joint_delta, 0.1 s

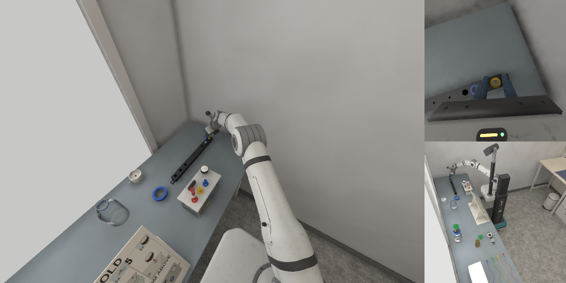R joints -45 66 55 23 37 -48, 596 609 73, 12 46 -88, 97 -23 1, 31. Torso joints 523. Base. Head 33 46. Camera -8 193 755, 59 37 -72, 54 -84 0

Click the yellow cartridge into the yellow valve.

R500500500500500500471
